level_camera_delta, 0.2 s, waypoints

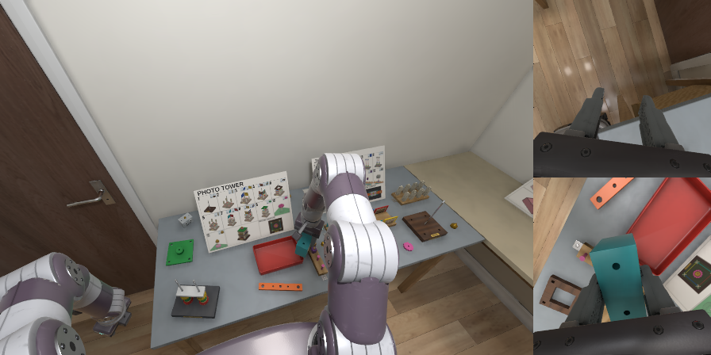R 154 781 478, 0 100 -1, -89 0 46, 48. L -484 841 214, -36 93 6, 19 1 98, 47. Base. Head -17 43. Camera 1742, 0 68 73, 100 0 0

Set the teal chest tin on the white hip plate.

R493498492500503500490 L512506490499498495500 E500500
